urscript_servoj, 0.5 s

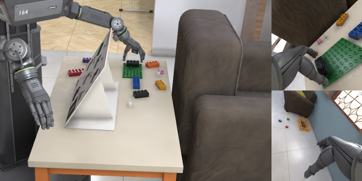R joints 54 58 -67 115 39 -69 59, 520 -227 242, 0 0 -100, 100 0 0, 81, tips 13 -10 103, 18 89 104, 3 90 105, -11 90 102, -24 88 86. L joints -53 4 61 91 68 -36 -30, -10 580 43, -1 0 -100, -65 -76 0, 74, tips 12 5 104, 20 -82 106, 6 -82 105, -8 -34 50, -18 -34 45. Torso joints 671. Base. Camera 1544 -783 923, -66 60 -45, 65 76 5
servoj([0.9417, 1.0142, -1.1774, 2.0054, 0.6751, -1.1958, 1.0346]) # right
rq_move(0) # right
set_thumb([0.013, -0.010, 0.103]) # right
set_index([0.018, 0.089, 0.104]) # right
set_middle([0.003, 0.090, 0.105]) # right
set_ring([-0.011, 0.090, 0.102]) # right
set_little([-0.024, 0.088, 0.086]) # right
servoj([-0.9218, 0.0761, 1.0625, 1.5888, 1.1806, -0.6317, -0.5162]) # left
rq_move(20) # left
set_thumb([0.012, 0.005, 0.104]) # left
set_index([0.020, -0.082, 0.106]) # left
set_middle([0.006, -0.082, 0.105]) # left
set_ring([-0.008, -0.034, 0.050]) # left
set_little([-0.018, -0.034, 0.045]) # left
set_torso([0.671])
set_base([0.000, 0.000, 0.0000])

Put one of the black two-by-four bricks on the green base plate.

servoj([-0.9302, 0.0724, 1.0663, 1.6055, 1.1773, -0.6385, -0.5047]) # left
rq_move(37) # left
set_thumb([0.012, 0.000, 0.104]) # left
set_index([0.020, -0.080, 0.105]) # left
set_middle([0.006, -0.078, 0.105]) # left
set_ring([-0.008, -0.034, 0.055]) # left
set_little([-0.017, -0.032, 0.050]) # left
